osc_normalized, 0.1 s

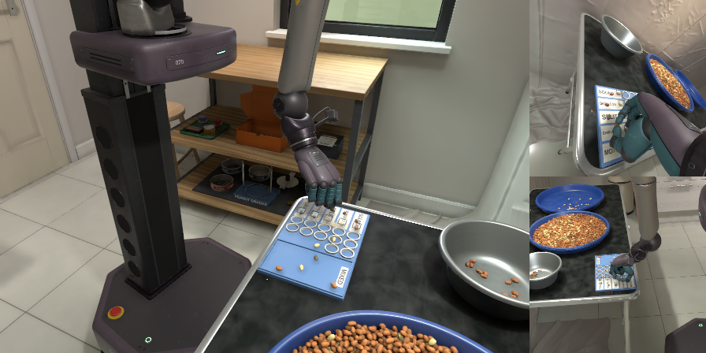R 438 94 22, 2 -1 -100, 93 -36 3, 0, tips 17 36 106, 19 54 108, 6 44 69, -10 41 61, -22 40 55. Base. Camera 713 -513 486, -50 70 -51, 81 59 1

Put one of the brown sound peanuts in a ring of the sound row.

[0.057, -0.025, 0.021, -0.002, 0.002, 0.084, 1.00, 0.000, 0.000, 0.000, 0.000, 0.000, 0.000, 0.000, 0.000, 0.000, 0.000, 0.000, 0.000, 0.000, 0.000, 0.000, 0.000, 0.000, 0.000]
